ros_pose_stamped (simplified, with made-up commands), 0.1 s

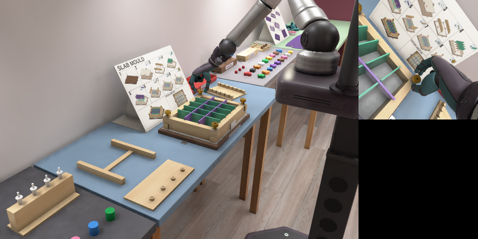R 570 -142 948, 1 -1 -100, 94 33 0, 32, tips 15 23 124, 24 70 126, 6 70 125, -10 40 66, -21 39 59. Base. Camera -125 1206 1524, 46 -77 -44, -86 -52 1
pose: {position: {x: 0.5697, y: -0.1424, z: 0.9484}, orientation: {x: 0.579, y: 0.815, z: -0.001, w: 0.006}}
gripper: {position: 0.0321}
thumb: {thumb_x: 0.0150, thumb_y: 0.0227, thumb_z: 0.1244}
index: {index_x: 0.0239, index_y: 0.0697, index_z: 0.1255}
middle: {middle_x: 0.0060, middle_y: 0.0700, middle_z: 0.1253}
ring: {ring_x: -0.0102, ring_y: 0.0405, ring_z: 0.0661}
little: {little_x: -0.0213, little_y: 0.0394, little_z: 0.0592}
base: {forward: 0.0000, left: 0.0000, turn_left: 0.000}

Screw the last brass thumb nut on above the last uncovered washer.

pose: {position: {x: 0.5701, y: -0.1456, z: 0.9486}, orientation: {x: 0.328, y: 0.945, z: 0.000, w: 0.006}}
gripper: {position: 0.0322}
thumb: {thumb_x: 0.0143, thumb_y: 0.0219, thumb_z: 0.1245}
index: {index_x: 0.0239, index_y: 0.0699, index_z: 0.1255}
ring: {ring_x: -0.0102, ring_y: 0.0405, ring_z: 0.0662}
little: {little_x: -0.0209, little_y: 0.0395, little_z: 0.0592}
base: {forward: -0.0001, left: -0.0001, turn_left: 0.000}
